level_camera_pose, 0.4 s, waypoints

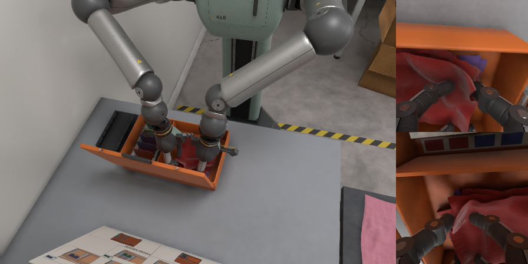R -147 830 449, 14 98 -14, 30 10 95, 16, tips 0 -18 145, 23 102 129, 0 16 147, -23 102 130. L -55 830 424, -19 98 -2, -29 -8 -95, 16, tips 0 18 145, 23 -103 129, 0 -16 147, -23 -102 129. Base. Camera 896, -7 83 55, 100 9 0
R463707362514598486530510595016t500500500i500500500m500500500r500500500 L486708356481598498471492405016t500500500i500500500m500500500r500500500 B500500500

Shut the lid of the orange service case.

R462700358509595470529526592016i500501500r500501500 L485700351476595482472475407016i500501501
